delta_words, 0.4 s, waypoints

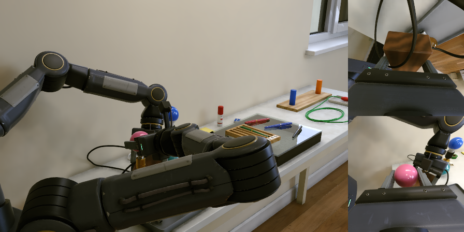R -87 458 1098, -57 33 75, 80 0 60, 58. L -66 573 1162, -5 86 -51, 100 0 -8, 80. Camera 696, 1 33 94, 100 -2 0

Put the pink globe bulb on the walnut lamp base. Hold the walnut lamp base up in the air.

R right 0 tipaway 0 open 16 L up 2 tipaway 0 close 10
